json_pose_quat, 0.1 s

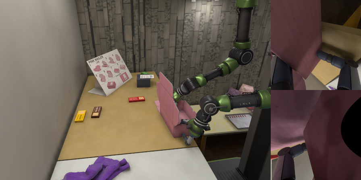R 514 -188 14, 68 36 -64, -26 93 25, 0, tips 0 -7 126, 12 6 129, -12 8 129. L 489 40 16, 30 -61 -73, 17 79 -59, 8, tips 0 10 122, 12 -16 128, -12 -14 129. Base. Camera 809 766 643, -11 -90 -43, -99 14 -4
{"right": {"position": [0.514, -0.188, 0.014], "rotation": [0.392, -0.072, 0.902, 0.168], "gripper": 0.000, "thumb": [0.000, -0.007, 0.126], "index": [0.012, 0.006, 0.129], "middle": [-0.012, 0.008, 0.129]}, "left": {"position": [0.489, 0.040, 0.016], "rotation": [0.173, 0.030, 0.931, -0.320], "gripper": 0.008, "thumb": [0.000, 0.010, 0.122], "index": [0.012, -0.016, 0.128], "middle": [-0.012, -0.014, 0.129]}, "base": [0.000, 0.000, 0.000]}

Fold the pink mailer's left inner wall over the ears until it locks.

{"right": {"position": [0.513, -0.188, 0.008], "rotation": [0.398, -0.074, 0.897, 0.176], "thumb": [0.000, 0.006, 0.118], "index": [0.012, -0.006, 0.123], "middle": [-0.012, -0.005, 0.122]}, "left": {"position": [0.488, 0.037, 0.004], "rotation": [0.173, 0.033, 0.927, -0.332], "gripper": 0.000, "thumb": [0.000, 0.001, 0.119], "index": [0.012, -0.004, 0.123], "middle": [-0.012, -0.004, 0.123]}}
